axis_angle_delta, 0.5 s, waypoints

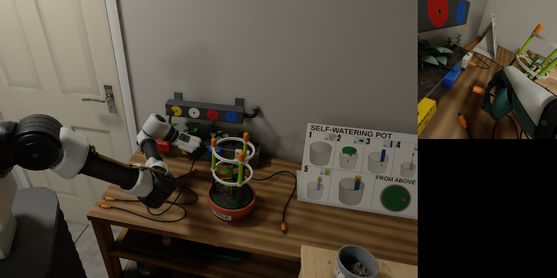R 316 -639 116, 9 -34 -94, -57 -79 23, 0, tips 17 35 107, 19 53 108, 7 45 63, -10 43 56, -22 42 51. Base. Camera -618 -363 823, 80 -27 -54, -33 -95 0

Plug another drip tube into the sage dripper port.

position: -1.4 -4.8 -6.2; rotation: -0.67 0.70 0.24 11.1; gripper: 0.0; thumb: 0.1 1.2 -0.6; index: 0.2 -1.1 -0.7; middle: 0.0 0.0 0.1; ring: 0.0 0.0 0.0; little: 0.0 0.0 0.0
base: 0.0 0.1 0.0
